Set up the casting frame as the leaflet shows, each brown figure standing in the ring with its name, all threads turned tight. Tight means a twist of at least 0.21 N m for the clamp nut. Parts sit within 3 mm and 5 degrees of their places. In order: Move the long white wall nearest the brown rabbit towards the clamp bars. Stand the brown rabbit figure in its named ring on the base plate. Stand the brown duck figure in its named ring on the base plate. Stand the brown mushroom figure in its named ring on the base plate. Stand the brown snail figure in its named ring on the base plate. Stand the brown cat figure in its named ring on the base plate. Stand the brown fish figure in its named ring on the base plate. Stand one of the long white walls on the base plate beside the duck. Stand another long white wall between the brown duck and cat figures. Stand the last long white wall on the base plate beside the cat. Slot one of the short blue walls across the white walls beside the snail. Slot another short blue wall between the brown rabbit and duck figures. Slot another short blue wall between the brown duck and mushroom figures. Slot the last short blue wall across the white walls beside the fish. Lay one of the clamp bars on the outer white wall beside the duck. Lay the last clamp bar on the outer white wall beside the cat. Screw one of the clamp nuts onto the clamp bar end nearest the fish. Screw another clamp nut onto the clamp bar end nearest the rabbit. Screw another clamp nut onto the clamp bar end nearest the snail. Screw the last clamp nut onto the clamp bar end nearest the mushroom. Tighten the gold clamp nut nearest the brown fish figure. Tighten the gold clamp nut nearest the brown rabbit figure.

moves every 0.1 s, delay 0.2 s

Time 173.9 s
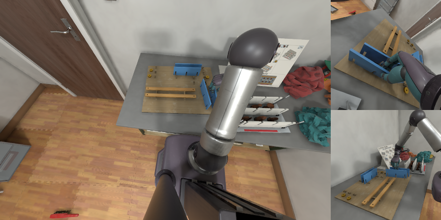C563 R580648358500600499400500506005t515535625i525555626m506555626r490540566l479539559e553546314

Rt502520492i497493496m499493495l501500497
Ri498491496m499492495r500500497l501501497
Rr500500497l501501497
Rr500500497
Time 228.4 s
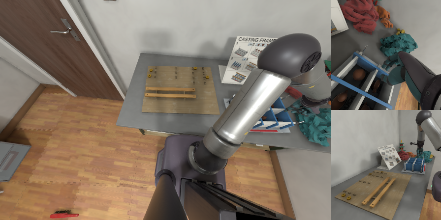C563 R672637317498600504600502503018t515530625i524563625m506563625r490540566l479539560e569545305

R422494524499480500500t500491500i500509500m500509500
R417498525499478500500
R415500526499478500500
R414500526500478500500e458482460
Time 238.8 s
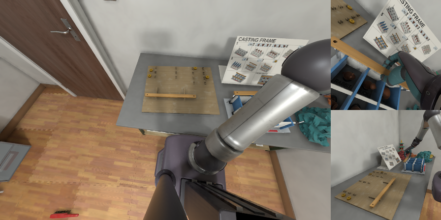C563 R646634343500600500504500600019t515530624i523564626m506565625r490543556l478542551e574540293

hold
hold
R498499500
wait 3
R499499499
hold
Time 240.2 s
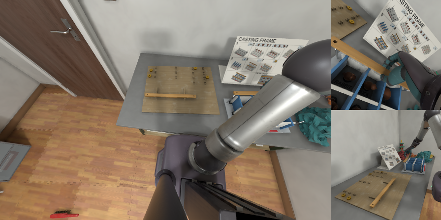C563 R645634343500600502504498600019t515530624i523564626m506565625r490543556l478542551e574540293

hold
hold
hold
hold
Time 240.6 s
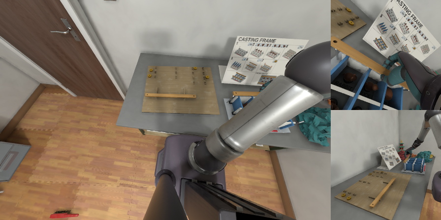C563 R645635343499600505505495600019t515530624i523564626m506565625r490543556l478542551e575540291

R500500499
R500500499498500500500
R500501499497500500500
R500502499
R500503498
R500503498
R500504498
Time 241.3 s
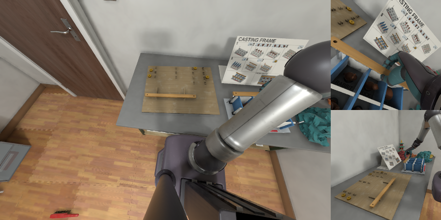C563 R645636343499600503505497600019t515530624i523564626m506565625r490543556l478542551e575540292

R499505499
R499506499
R499506499
R499507499
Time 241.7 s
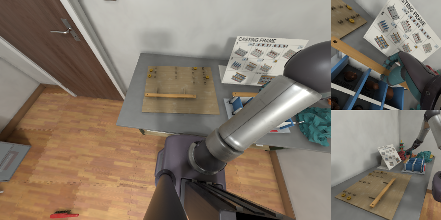C563 R645637343499600503505498600019t515530624i523564626m506565625r490543556l478542551e576540293

R499507499
R499507499
R500505499
R500504499
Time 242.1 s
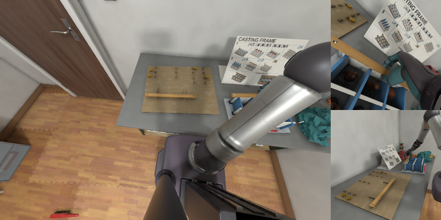C563 R645640343499600502505498600019t515530624i523564626m506565625r490543556l478542551e577541293

R499503499
hold
hold
hold
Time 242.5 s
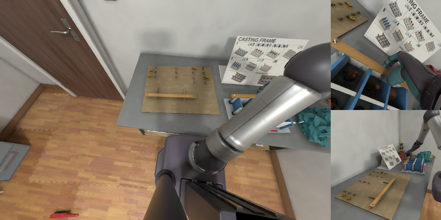C563 R645642343499600502505498600019t515530624i523564626m506565625r490543556l478542551e578542293

Rt501508498i500495498m500496498
Rt501500500i500499500m500499500
R500500499t500498500i500502500m500502500
Rt500496500i499504500m500504500
Rt500495500i500506500m500506500r500499502l500499501
Rt500495500r500496504l501498505
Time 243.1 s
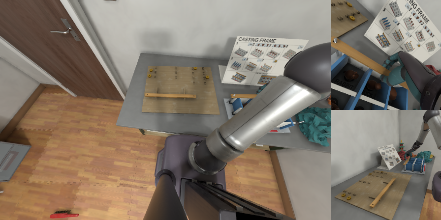C563 R645642343499600503505498600023t515528624i523566626m506566625r490543556l478542551e578542293

Rm500502500r500499505l500499504
Ri501500500r500499503l501498504
Ri500499500r500501505l500499504
Rl501499504
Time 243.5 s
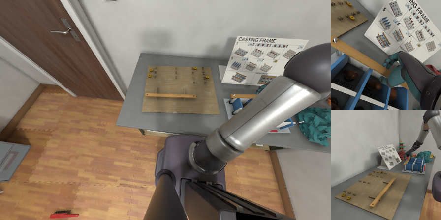C563 R645642343499600503505498600033t514523624i523571626m506571625r490541560l478540555e578542293

R498496500l500501503
R495490500r500500502l500500502
R487481500l500500501
R475473501
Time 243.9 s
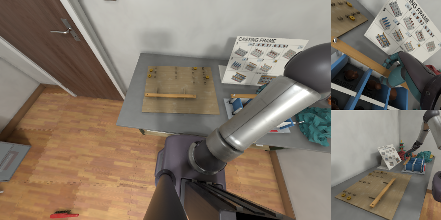C563 R645642343499600503505498600032t514523624i523570626m506571625r490541564l479539559e578542293

R458473503r500499501
R441481505
R428490507499500500500t501498500i500502500m500502500
R419496507
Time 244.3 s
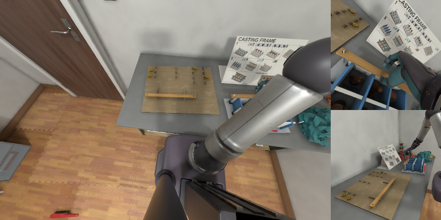C563 R637634344499600503505497600032t514523624i523570626m506571625r490541566l478539560e571537290

R415498507
R414499507
R413499507
R413499507
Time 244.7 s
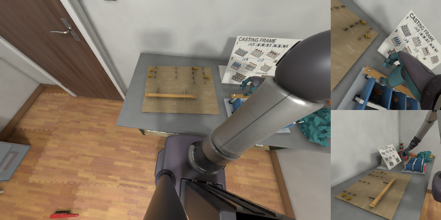C563 R615633346499600502505498600036t515521624i523572626m506573625r490540566l478539560e557530282

R413499507
R414500507499500500500
R414500508
R414500508
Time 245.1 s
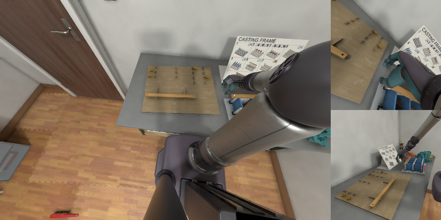C563 R585633350499600502505499600036t515521624i523572626m506573625r490540566l478539560e545526270

R418499507
R426499506
R433498506
R438499506
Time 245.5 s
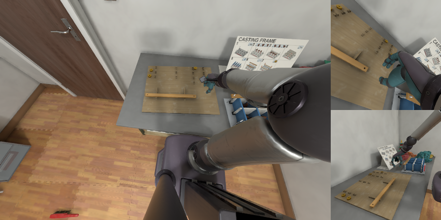C563 R559633353500600500505500600036t515521624i523572626m506573625r490540566l478539560e540525261

R439500506
R440501506500501500500
R439508506
R437517506
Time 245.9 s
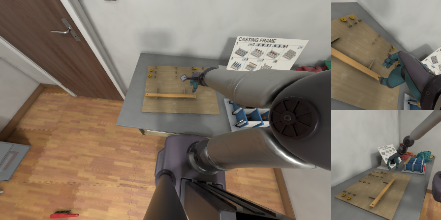C563 R539633355500600500505500600036t515521624i523572626m506573625r490540566l478539560e540525259

R437527507
R442536506e467507542
R452538504e460510539
R467531502e464509528
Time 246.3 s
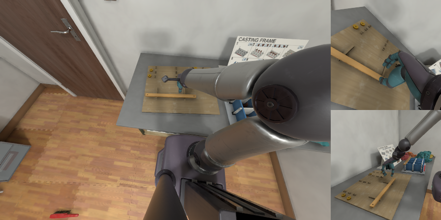C563 R519639357500600500506500600036t515521624i523572626m506573625r490540566l478539560e538525267

R481520501e474507517
Re486504508
hold
hold
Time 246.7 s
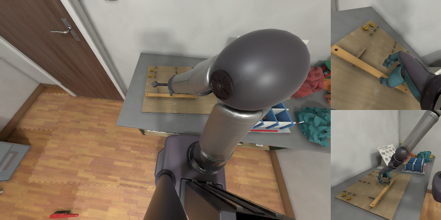C563 R509648359500600500506500600036t515521624i523572626m506573625r490540566l478539560e527528277

hold
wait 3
R502500499
hold
hold
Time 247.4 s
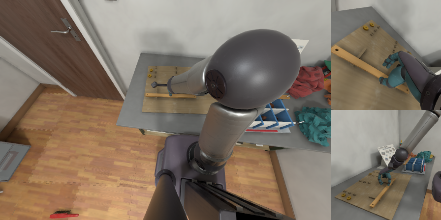C563 R508649359500600500506500600036t515521624i523572626m506573625r490540566l478539560e525528278

hold
R501499499
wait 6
R501502499
R501505498500499500500
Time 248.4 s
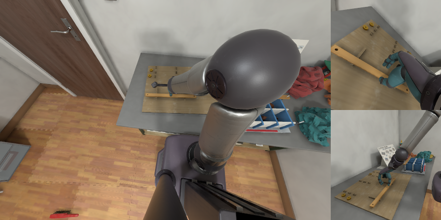C563 R509649359500600500506500600036t515521624i523572626m506573625r490540566l478539560e526528278

R501511498
R501517498
R501522498
R500524498e483510519
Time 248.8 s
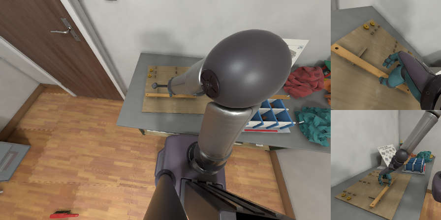C563 R509651359500600500505500600036t515521624i523572626m506573625r490540566l478539560e524529279

R501520499e492508518
R500514499e498505515
hold
hold
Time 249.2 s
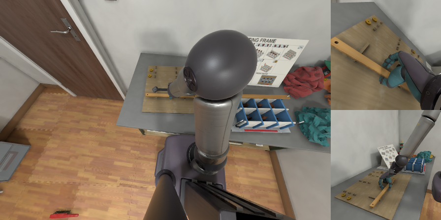C563 R509658358500600500505500600036t515521624i523572626m506573625r490540566l478539560e519531284

hold
Rt500505500i500494500m500495500
hold
Rt500505500i500494500m500495500
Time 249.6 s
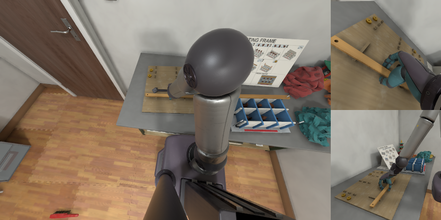C563 R508659358500600500505500600036t515521624i523572626m506573625r490540566l478539560e519532286

Rt500504500i500493500m500495500
Rt500504500i500494500m500495500
Rt500504500i500493499m500495500
Rt500499500i500499499m500495500
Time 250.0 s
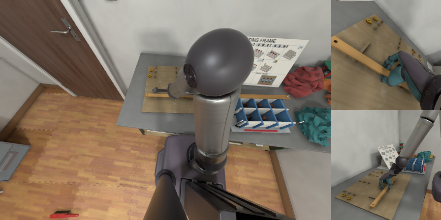C563 R508659358500600500505500600023t515527624i524564626m506566625r490540566l478539560e519532286

Rt500502499i500496499m500499499
R501500499t500509498i499494499m500497499r500500499l501500499
Rt501517496i499491498m500495498r500500497l501500497
Rt502520494i498490497m499493497
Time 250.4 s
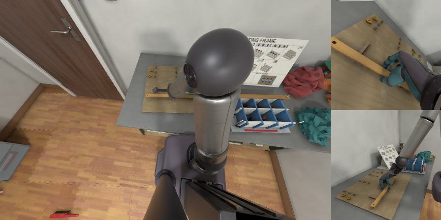C563 R508659358500600500505500600022t515526625i524562626m506563625r490540566l478539560e519532286

Rr500500497
Rt502519495i498489497m499492497r500500497l501500497
Ri498489496
Rr500500497
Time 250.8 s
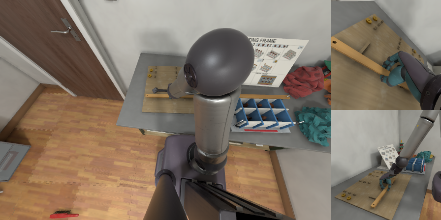C563 R508660358500600500505500600019t515528624i524561626m506562625r490540563l479539557e519532286

Rm500493497r500500497l500500498
hold
hold
Rr500501498l500501499e503500501
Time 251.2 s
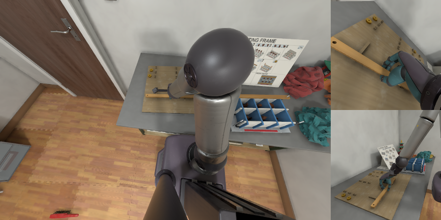C563 R508660358500600500505500600019t515528625i524561626m506562625r490540559l479539554e519532286

Re509499504
Re516499507
Rr499501499l500501499e520499509
Re522499510
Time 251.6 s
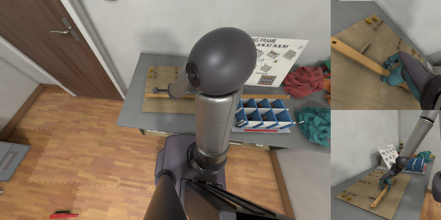C563 R509659358500600500505500600019t515528625i524561626m506562625r491541557l479540552e520532287

Re523500510
Rr500502499l500501499e524500511
Re525501511
Re525502511
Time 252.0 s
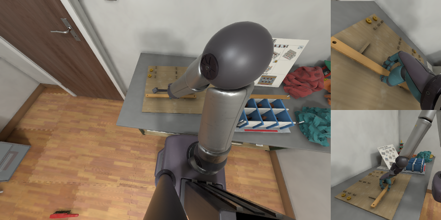C563 R508659358500600500505500600019t515528625i524561626m506562625r490541557l478541551e526531289

Re526503511
Re527503512
Re528504513
Re528505513
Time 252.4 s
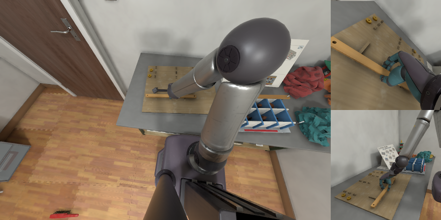C563 R508659358500600500505500600019t515528625i524561626m506562625r490543556l478542551e534532293

R501495499
R501488499
R506473497
R513456494
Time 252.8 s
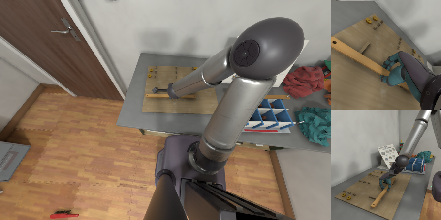C563 R508659358500600500505500600019t515528625i524561626m506562625r490543556l478542551e542533296

R521449491
R526452489
R529459488
R531464487
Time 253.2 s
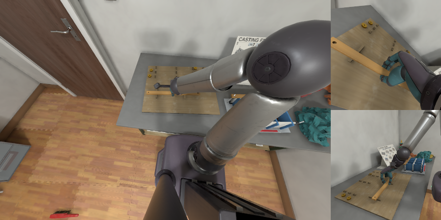C563 R513647356500600500505500600019t515528625i524561626m506562625r490543556l478542551e543528283

R534468486
R537472485
R538475484
R540476484
